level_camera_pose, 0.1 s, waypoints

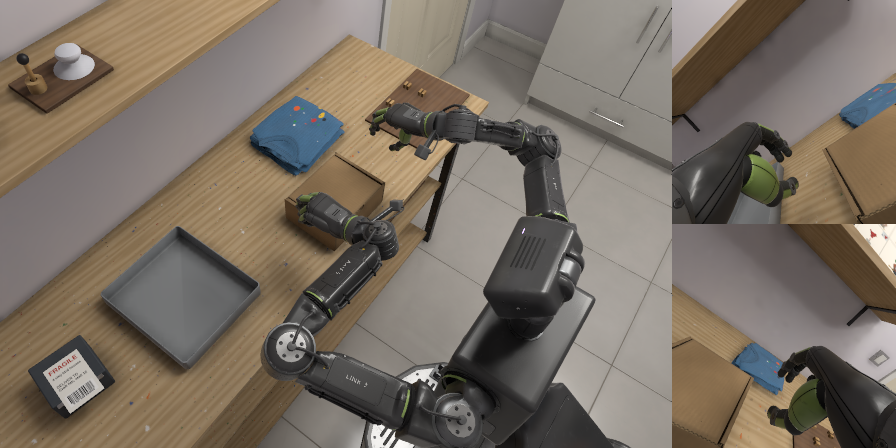R 148 996 956, -31 92 24, -72 -39 57, 43, tips 16 18 124, 23 76 126, 6 76 125, -10 41 66, -22 39 60. L -26 1041 752, -44 83 35, 65 56 -51, 29, tips 15 -24 124, 24 -69 126, 6 -69 126, -10 -40 66, -21 -39 59. Base. Camera 2015, 2 82 57, 100 -3 0
R537749489469592524428461557043t500500500i500500500m500500500r500500500l500500500 L494760438456583535565556449029t500500500i500500500m500500500r500500500l500500500 B500500500

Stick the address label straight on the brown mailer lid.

R537749489469592523426462556043t500502501i500497500m500498500 L492760437456583536566556450030t500501500i500501500m500501500r500500501l501500500 B500501500
